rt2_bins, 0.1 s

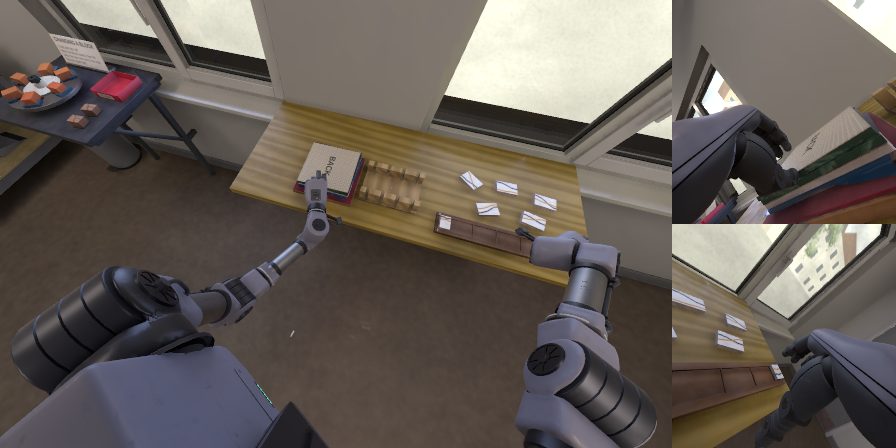R 806 -288 150, 24 -27 -93, 88 -34 32, 96, tips 15 -12 123, 26 105 124, 5 106 125, -16 106 122, -40 102 103. L 535 431 81, 50 56 -66, -51 -42 -75, 25, tips 15 -28 124, 22 -68 125, 5 -68 125, -11 -40 66, -27 -38 59. Base. Camera 204 42 797, 31 29 -91, 68 -73 0

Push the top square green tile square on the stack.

0 128 128 128 128 128 128 0 128 128 128 128 128 128 128 128 128 128 128 128 128 128 128 127 127 128 128 128 128 185 128 129 128 128 128 128 128 128 128 128 128 128 128 128 128 128 128 128
